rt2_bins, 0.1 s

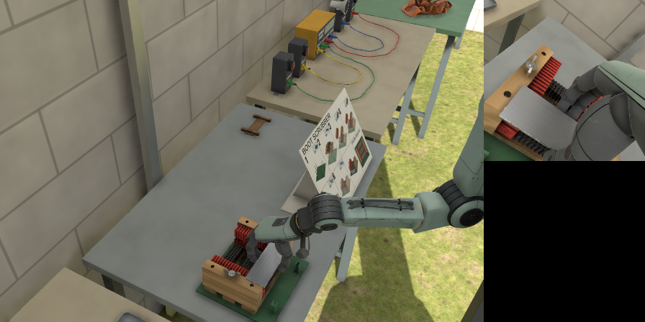R 339 398 932, 1 2 -100, 90 44 2, 58, tips 20 17 149, 31 94 150, 8 95 150, -14 51 67. Base. Camera -288 935 1942, 63 -45 -63, -57 -82 1

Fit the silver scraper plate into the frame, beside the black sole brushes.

0 127 127 128 132 114 126 102 128 128 128 128 128 128 128 128 128 128 126 130 128 128 128
